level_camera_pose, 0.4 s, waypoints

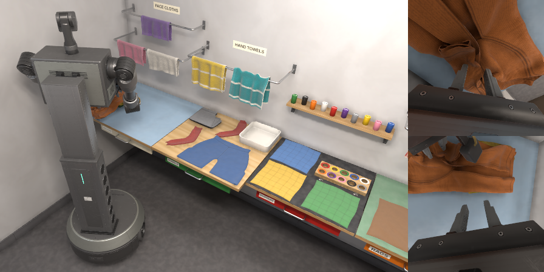R -592 1176 2084, -5 89 45, 32 -41 85, 34. L -762 1298 2108, -2 100 0, 5 0 -100, 36. Base. Camera 2112, 2 60 80, 100 -3 0
R352794771495589545532459585034 L309824777498600500505500400036 B500500500

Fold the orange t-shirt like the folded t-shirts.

L309825777498600500505500400036
